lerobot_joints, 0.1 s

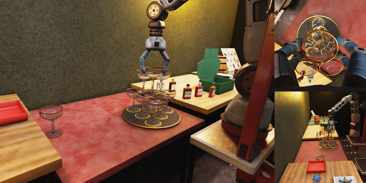R joints -20 4 120 1 56 -30, 682 138 275, -1 1 -100, 65 76 0, 75, tips 19 -47 147, 18 44 147, -18 43 146, -18 -47 146. Torso joints 348. Camera 99 741 412, 72 -63 -28, -65 -76 5
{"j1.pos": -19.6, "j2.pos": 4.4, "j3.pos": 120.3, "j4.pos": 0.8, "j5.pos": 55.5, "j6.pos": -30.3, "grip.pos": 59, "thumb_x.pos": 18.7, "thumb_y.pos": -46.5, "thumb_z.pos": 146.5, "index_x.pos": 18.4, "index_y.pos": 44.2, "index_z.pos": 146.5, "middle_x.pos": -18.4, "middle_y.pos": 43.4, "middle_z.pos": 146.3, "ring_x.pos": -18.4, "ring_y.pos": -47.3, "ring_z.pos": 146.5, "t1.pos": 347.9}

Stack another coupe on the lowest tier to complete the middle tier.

{"j1.pos": -17.3, "j2.pos": 5.4, "j3.pos": 121.7, "j4.pos": 0.3, "j5.pos": 53.3, "j6.pos": -32.3, "grip.pos": 47, "thumb_x.pos": 18.4, "thumb_y.pos": -35.4, "thumb_z.pos": 145.9, "index_x.pos": 18.4, "index_y.pos": 23.9, "index_z.pos": 143.7, "middle_x.pos": -18.4, "middle_y.pos": 23.7, "middle_z.pos": 143.6, "ring_x.pos": -18.4, "ring_y.pos": -24.7, "ring_z.pos": 143.7, "t1.pos": 348.0}
